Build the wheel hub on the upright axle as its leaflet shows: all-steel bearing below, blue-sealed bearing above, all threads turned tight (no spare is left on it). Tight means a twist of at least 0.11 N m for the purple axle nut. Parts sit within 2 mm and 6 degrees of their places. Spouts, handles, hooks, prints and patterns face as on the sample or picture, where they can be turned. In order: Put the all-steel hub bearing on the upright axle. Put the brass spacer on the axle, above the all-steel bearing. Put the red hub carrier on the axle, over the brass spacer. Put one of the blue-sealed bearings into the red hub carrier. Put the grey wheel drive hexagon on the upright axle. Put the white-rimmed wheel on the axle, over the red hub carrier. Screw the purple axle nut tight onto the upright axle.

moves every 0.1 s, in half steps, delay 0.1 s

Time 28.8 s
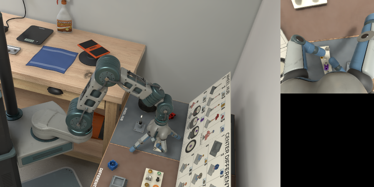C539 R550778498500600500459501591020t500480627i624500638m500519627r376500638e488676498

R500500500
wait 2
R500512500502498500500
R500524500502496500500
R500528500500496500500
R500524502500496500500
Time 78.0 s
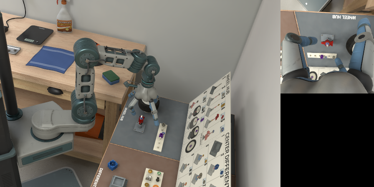C539 R532754532500600500583500556123t500428658i604500652m500570658r395500652e464671517

Rt500487499m500516499
hold
Rt500499500m500505499
R506502500t500512500i487500500m500489499r513500500
R516502503m500488500
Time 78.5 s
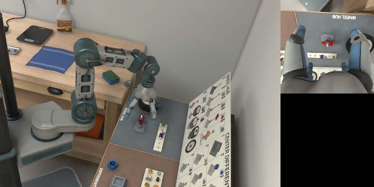C539 R532754532500600500583500556161t500407658i594500657m500593658r406500658e465671517

R526504503500502500500t500510499m500489499
R528504503t500510499i490500499m500490499r510500499
R528504505t500511500i489500500m500489500r511500500
R528502505t500512500i488500500m500488500r512500500
R528502503500502500500t500512500i488500500m500488500r512500500
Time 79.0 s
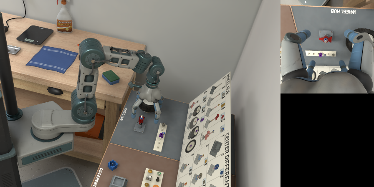C539 R539755533499600500583500556129t500427658i575500657m500574657r425500658e472671518

R528502503t500512500i488500500m500488500r511500500
R528504503t500512500i488500500m500488500r511500500
R528504505t500512500i488500500m500488500r512500500
R528504503500502498500t500512500i488500500m500488500r512500500
R526502503t500512500i488500500m500488500r512500500
